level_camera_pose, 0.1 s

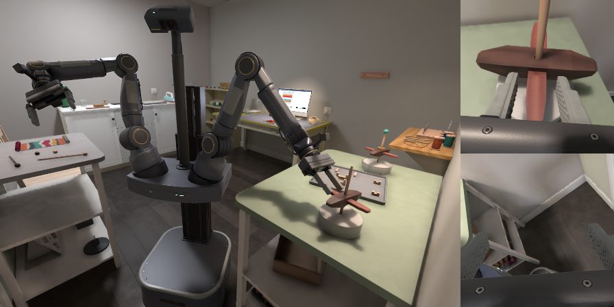R -586 124 696, 55 57 -61, -83 42 -36, 110. L 335 330 583, 38 55 -74, -89 0 -46, 42. Base. Camera 444, 1 35 94, 100 -1 0
R353531424555557439417542464110 L584583396538555426411500454042 B500500500

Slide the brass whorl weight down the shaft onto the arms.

L582579400
